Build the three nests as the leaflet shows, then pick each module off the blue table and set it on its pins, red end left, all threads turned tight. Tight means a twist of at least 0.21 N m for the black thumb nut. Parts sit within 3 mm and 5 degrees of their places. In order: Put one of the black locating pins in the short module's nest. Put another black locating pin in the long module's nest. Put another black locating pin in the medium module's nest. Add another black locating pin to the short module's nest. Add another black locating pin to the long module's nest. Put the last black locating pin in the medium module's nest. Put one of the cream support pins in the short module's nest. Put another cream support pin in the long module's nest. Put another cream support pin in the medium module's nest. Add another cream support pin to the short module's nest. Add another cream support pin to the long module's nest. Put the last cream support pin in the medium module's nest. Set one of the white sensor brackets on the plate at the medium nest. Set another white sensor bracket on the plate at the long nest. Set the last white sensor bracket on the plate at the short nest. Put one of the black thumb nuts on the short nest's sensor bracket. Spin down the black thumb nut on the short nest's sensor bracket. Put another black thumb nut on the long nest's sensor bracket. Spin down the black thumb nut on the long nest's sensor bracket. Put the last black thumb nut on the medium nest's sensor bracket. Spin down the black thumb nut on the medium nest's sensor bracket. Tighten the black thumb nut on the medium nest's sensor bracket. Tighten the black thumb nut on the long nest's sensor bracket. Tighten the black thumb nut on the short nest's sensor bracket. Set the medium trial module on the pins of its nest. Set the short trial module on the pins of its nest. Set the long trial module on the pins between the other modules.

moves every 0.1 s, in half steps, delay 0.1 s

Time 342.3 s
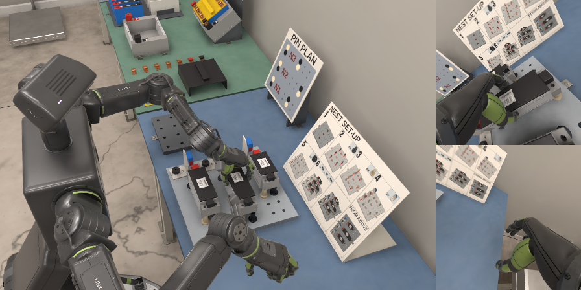C543 R534740401498600502600502507070t515504624i523590626m507589626r490540566l479539559e464700336 L518769500502600498406501466052t515487625i524420625m507420625r490457556l478459551e452721558

L496498503
L496496501
L498494500
Lt503466492m499517495
L496494501
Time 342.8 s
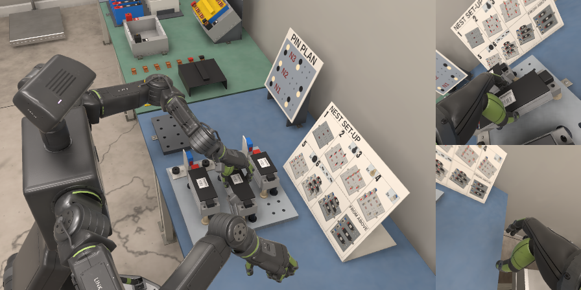C543 R534740401498600501600502507070t515504624i523590626m507589626r490540566l479539559e464700336 L518771500502600497406501466052t515487624i524421625m507420625r490457556l478459551e451722558

hold
hold
L496502501t503473495i499513498m499513497
Lt501491499i500504499m500505499
L496500501t500501500i500499500m500499500
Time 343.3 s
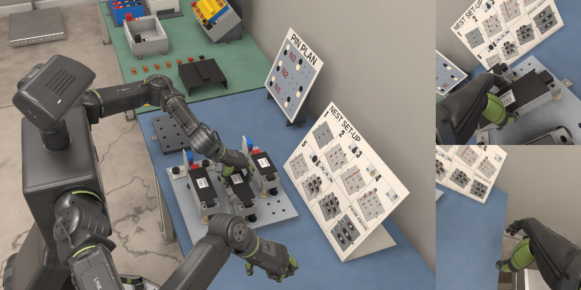C543 R534740401498600501600502507070t515504624i523590626m507589626r490540566l479539559e464700336 L518771500502600497406501466052t515488625i524420625m506420625r490457556l478459551e451723558

Lt500503500i500497500m500497500
Lt500505500i500495500m500495500
Lt501511499i500489500m500489500r500502503l500500503
Lt500507500i500493500m500493500r500503504l500501503
Lt500503500i500497500m500497500r500502506l501502506
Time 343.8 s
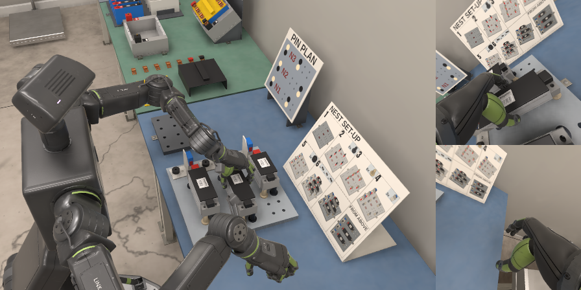C543 R534740401498600502600502507070t515504624i523590626m507589626r490540566l479539559e464700336 L518771500501600497406500466070t515497624i524411625m506411626r490458558l478459552e451723558

L496496503t500498500l500501503
L498482502i500501500
L496464501r500500502l500500502e504476501
L483444496r500500502
L470428490r500500502
